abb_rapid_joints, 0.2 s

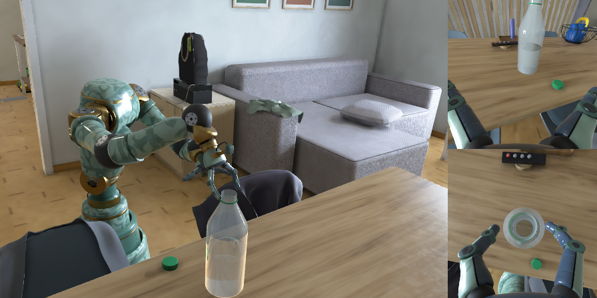R joints 98 51 -54 57 -128 89 -65, 553 -440 257, 50 -28 -82, -49 -87 0, 52, tips 0 -32 96, 0 31 97. L joints 57 1 -57 92 -147 35 -79, 462 -210 162, 48 -86 -16, -87 -48 0, 83, tips 0 73 79, 0 -73 80. Torso joints 264. Camera 685 -1190 656, -18 91 -37, 98 21 4
T_ROB_R: MoveAbsJ [98.4,51.4,-53.8,57.4,-127.9,88.7,-65.0], vmax, fine, tool0;
T_ROB_R: g_MoveTo 51.8;
T_ROB_R: Set_thumb [0.0,-31.7,96.5];
T_ROB_R: Set_index [0.0,31.0,96.9];
T_ROB_L: MoveAbsJ [57.2,1.1,-56.8,92.4,-147.0,35.1,-79.2], vmax, fine, tool0;
T_ROB_L: g_MoveTo 83.2;
T_ROB_L: Set_thumb [0.0,73.2,78.9];
T_ROB_L: Set_index [0.0,-72.7,80.1];
Set_torso [263.5];

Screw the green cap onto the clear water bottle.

T_ROB_R: MoveAbsJ [96.9,51.9,-53.8,58.0,-127.6,87.5,-64.5], vmax, fine, tool0;
T_ROB_R: g_MoveTo 52.2;
T_ROB_R: Set_thumb [0.0,-31.8,96.5];
T_ROB_R: Set_index [0.0,31.3,96.9];
T_ROB_L: Set_thumb [0.0,73.5,79.1];
T_ROB_L: Set_index [0.0,-72.2,80.7];
